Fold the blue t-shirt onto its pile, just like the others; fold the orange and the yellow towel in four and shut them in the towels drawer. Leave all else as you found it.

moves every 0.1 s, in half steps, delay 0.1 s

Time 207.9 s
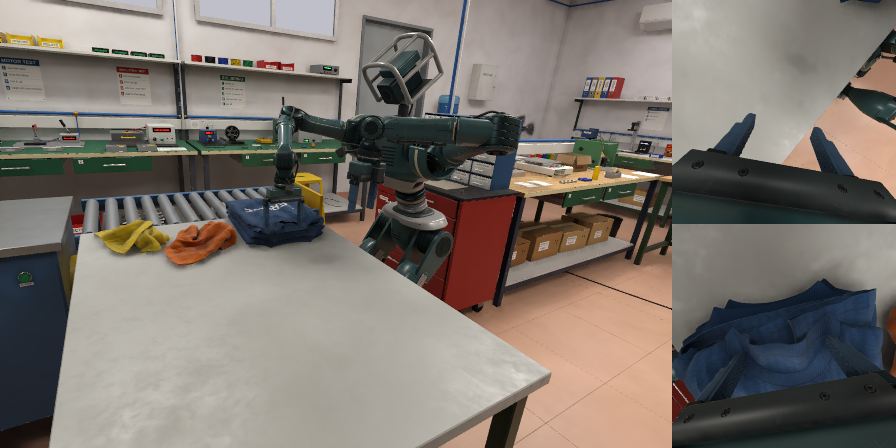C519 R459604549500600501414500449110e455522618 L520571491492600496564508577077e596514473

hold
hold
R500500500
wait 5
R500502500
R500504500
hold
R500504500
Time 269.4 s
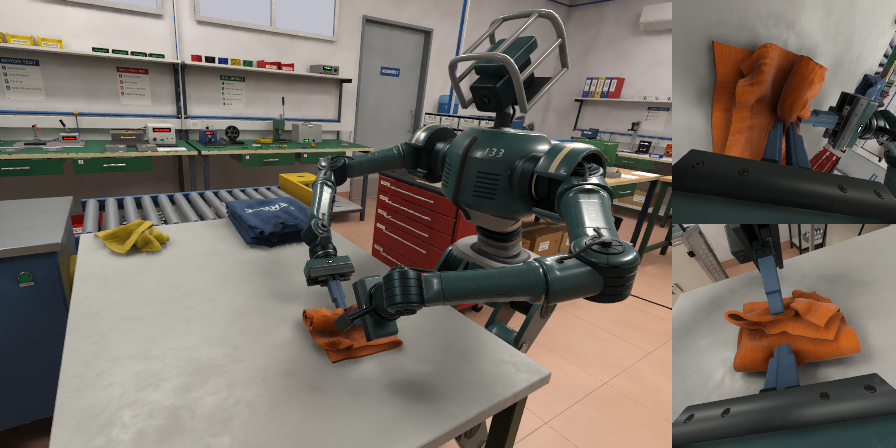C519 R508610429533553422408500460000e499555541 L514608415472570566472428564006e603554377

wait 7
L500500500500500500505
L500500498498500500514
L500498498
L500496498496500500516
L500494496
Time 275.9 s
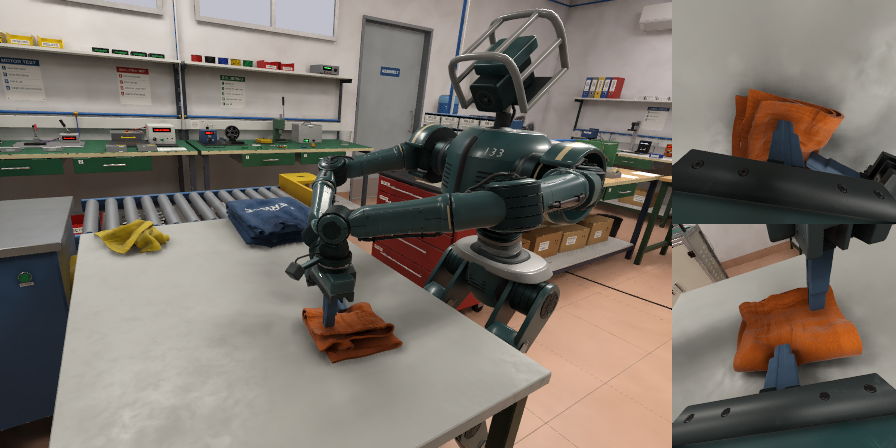C519 R508610429533553422408500460000e499555541 L501609409499600501462498592000e573536396

hold
hold
hold
L502504492
L505508482
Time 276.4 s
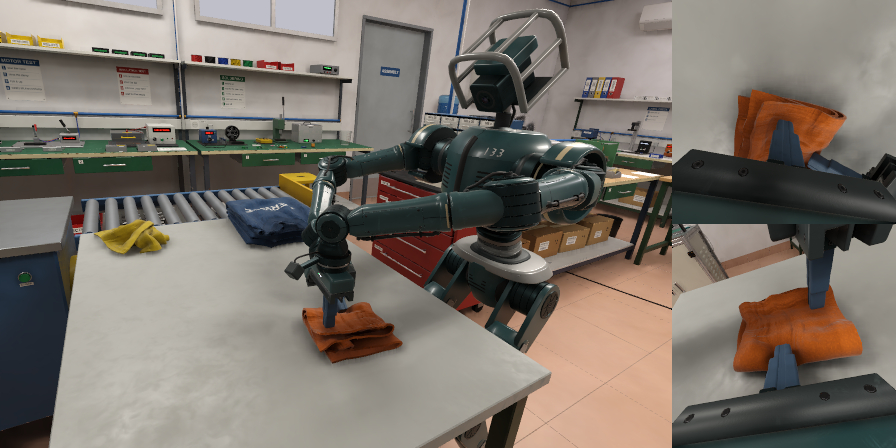C519 R508610429533553422408500460000e499555541 L501608409500600501462500592000e573536397

L510512473498500500500
L512512471
L514512473
L515508475
L513490487
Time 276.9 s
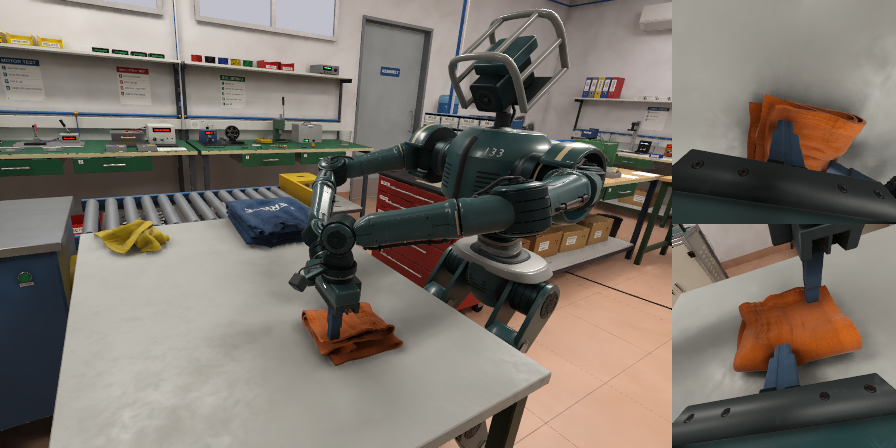C519 R508610429533553422408500460000e499555541 L504611402500600500462500592000e575537394

L508468494500498500500
L508454502e513466491
L510454503
L514468505
L516484507
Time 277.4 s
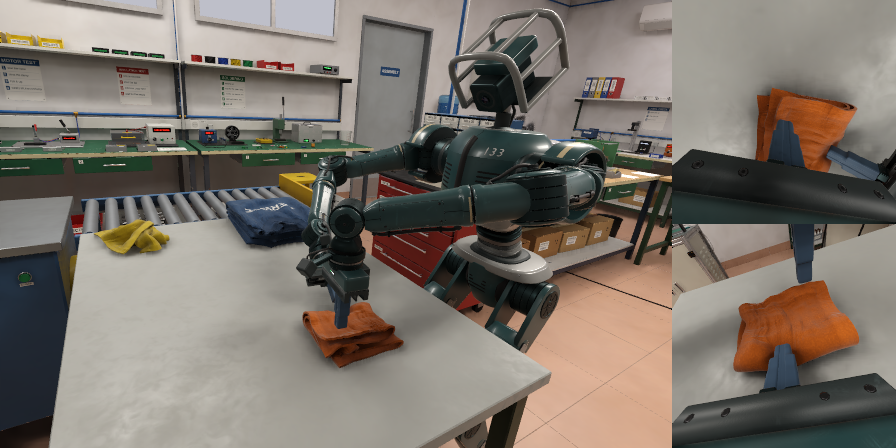C519 R508610429533553422408500460000e499555541 L507603401500600500461500592000e579531390

L524496509
L533500514
L541500518
L545500521
L547502523
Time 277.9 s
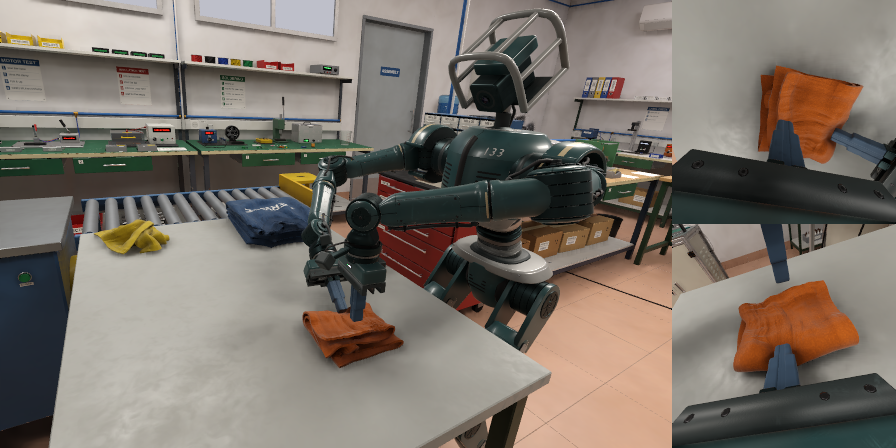C519 R508610429533553422408500460000e499555541 L516601405500600500461500592000e585528386

L545502521
L541500518
L535500516
L527502514
L520504509
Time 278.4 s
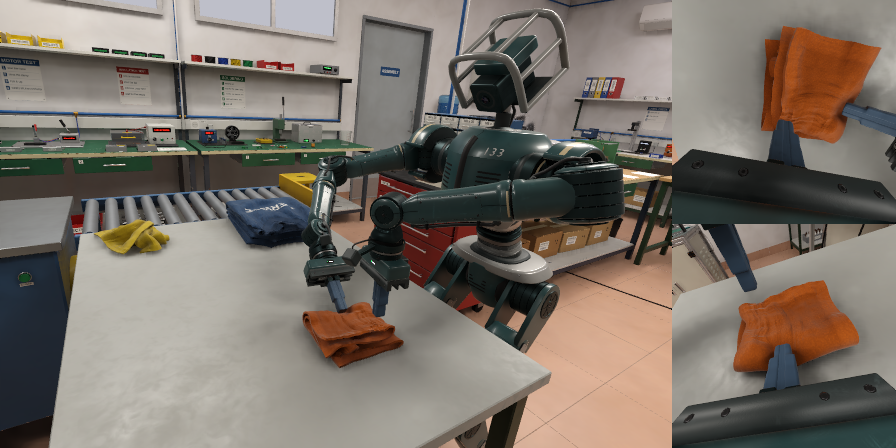C519 R508610429533553422408500460000e499555541 L527601410500600499461500592000e592527381

L512514505
L508524500
L508538500
L506546500
L502542500
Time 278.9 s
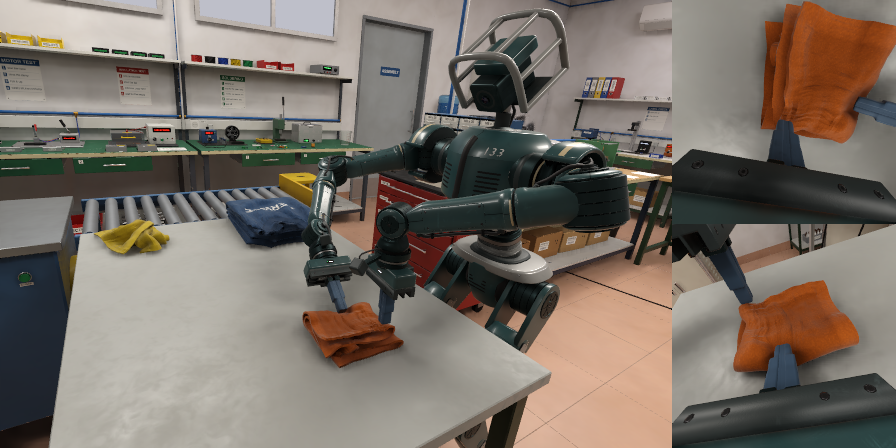C519 R508610429533553422408500460000e499555541 L530607411500600500461500592000e593529380

L500530500e496508502
L500516500
hold
hold
hold
R500496502502500500510 L500486500500500500510
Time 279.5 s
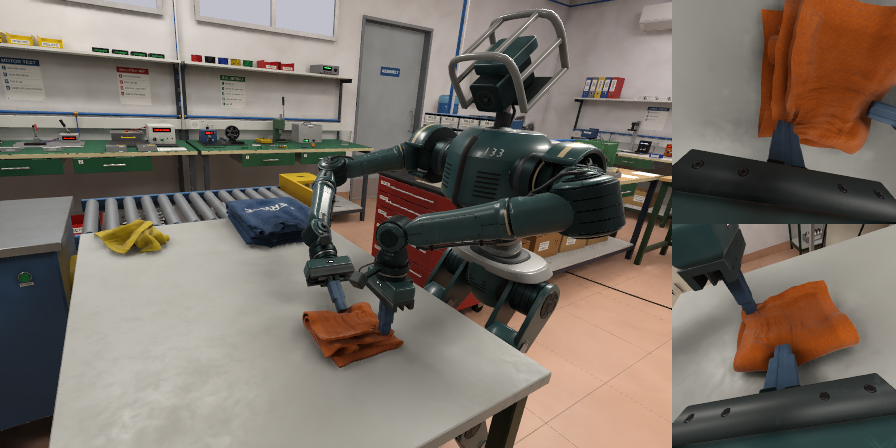C519 R508610429533553422408500460000e499555541 L530613411500600500461501592000e592531380

R500484504504500500509 L500470498500500500509
R500468506508500502500 L500452498
R500456506508500502507 L502442496502500502505
R498454508510506503500 L500444494500500504500
R493462510512514503509 L500456494498498506509
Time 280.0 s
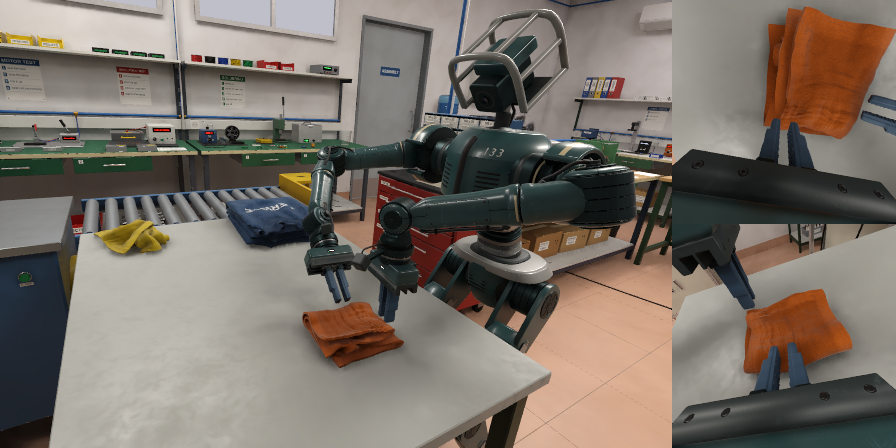C519 R508603430532557424408501461015e497547541 L530602410499600500461499592015e595527379

R489464513514520503500 L498462492495496510500
R489466519514526501506 L497466488493494512506
R485466523514528501500 L493468484493494514500
R480468529516528501507 L491470481493494514507
R476470533516528501500 L489472477493494514500
